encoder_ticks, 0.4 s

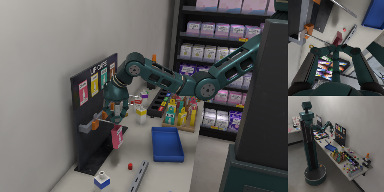R joints -114 45 69 -17 -79 -156, -123 544 248, 1 -1 -100, -5 -100 1, 1, tips 0 -9 152, 7 4 151, -8 4 151. Torso joints 832. Base. Camera -856 243 708, 88 24 -41, 28 -96 5
756,2564,2837,1853,1151,276,1,0,-9,152,7,4,151,-8,4,151,832,0,0,2048

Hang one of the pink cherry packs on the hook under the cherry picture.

776,2657,2644,1858,1257,289,0,0,1,147,4,-3,148,-5,-3,148,832,0,0,2048
